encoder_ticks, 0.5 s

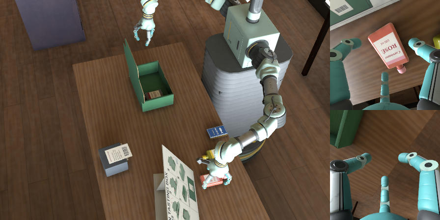R joints 116 45 -113 98 -102 88 -69, 543 -247 149, 17 9 -98, 5 -100 -8, 61, tips 0 -38 147, 33 19 147, -33 19 147. L joints 109 74 -121 64 -105 90 -131, 455 649 44, 10 0 -99, -4 -100 0, 102, tips 0 59 147, 50 -29 147, -51 -30 147. Torso joints 246. Base. Camera 906 1322 1586, -18 -58 -80, -96 29 1
3371,2563,762,3164,884,3046,1262,61,0,-38,147,33,19,147,-33,19,147,3293,2888,670,2772,857,3070,555,102,0,59,147,50,-29,147,-51,-30,147,246,0,0,2048

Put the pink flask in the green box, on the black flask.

3371,2563,762,3164,884,3046,1262,61,0,-39,147,34,19,146,-33,19,147,3245,2887,679,2770,885,3021,567,101,0,59,147,50,-30,147,-51,-30,147,246,0,0,2048
